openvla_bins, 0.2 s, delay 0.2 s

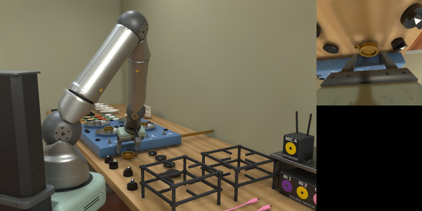R -135 192 1327, -21 77 61, -90 8 -42, 75. Base. Camera 1307, -1 -99 -17

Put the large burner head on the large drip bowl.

128 133 129 128 128 128 173 128 128 128
